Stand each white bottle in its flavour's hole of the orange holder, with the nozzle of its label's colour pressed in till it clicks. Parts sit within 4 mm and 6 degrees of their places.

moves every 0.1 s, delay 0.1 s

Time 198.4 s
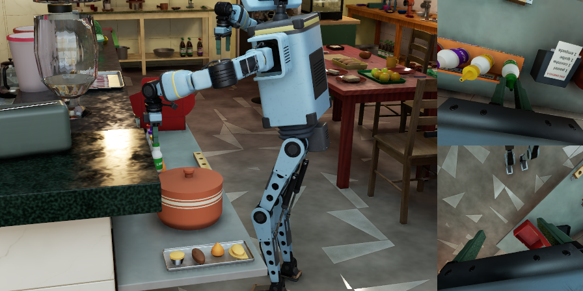C520 R507633972500600499460499408110e556611999 L436692791500600500521500402021e504616763

hold
hold
hold
L500491500
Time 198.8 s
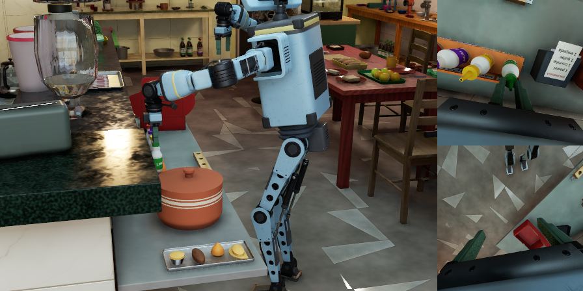C520 R507633972500600499460499408110e556611999 L436692791500600500521500402021e504616763

L501479500500500500515
L506467501
L514462503500500500522
L527466505
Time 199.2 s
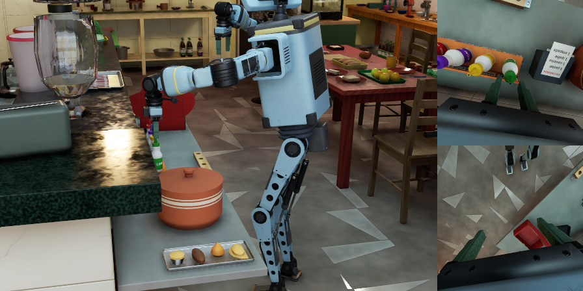C520 R507633972500600499460499408110e556611999 L437684792500600500521500402036e506615761

L538475508500500500516
L544484509
L543489509500500499516
L534493507e524501491
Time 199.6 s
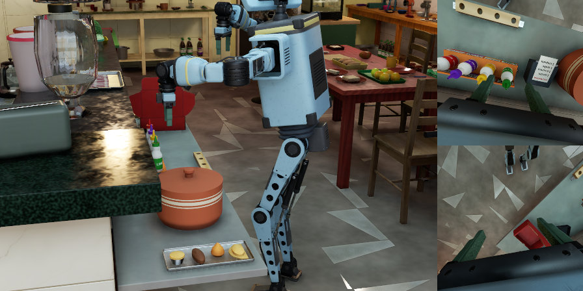C520 R507633972500600499460499408110e556611999 L452672795499600500521500402065e518612756

L523495505
L512498503
hold
hold
